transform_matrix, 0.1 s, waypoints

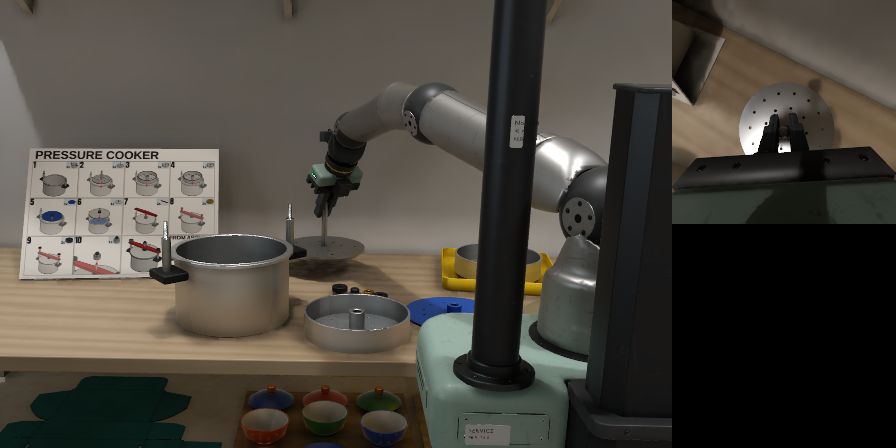R 793 366 141, 42 28 -87, 56 -83 0, 12. Base. Camera -830 323 498, 97 1 -23, 1 -100 2
matrix: 0.719 0.556 0.416 0.793 0.482 -0.831 0.278 0.366 0.500 0.001 -0.866 0.141; gripper: 0.012
base: 0.000 0.000 0.000

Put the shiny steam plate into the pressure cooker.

matrix: 0.726 0.557 0.403 0.772 0.486 -0.831 0.272 0.386 0.486 -0.002 -0.874 0.211; gripper: 0.000
